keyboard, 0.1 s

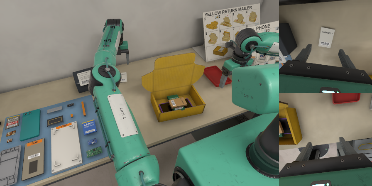R 396 549 612, 0 100 0, 93 0 37, 82. L -132 574 828, 0 100 0, 99 0 11, 81. Base. Camera 687, -2 70 71, 100 3 0

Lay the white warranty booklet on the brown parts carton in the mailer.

L> d1 f7
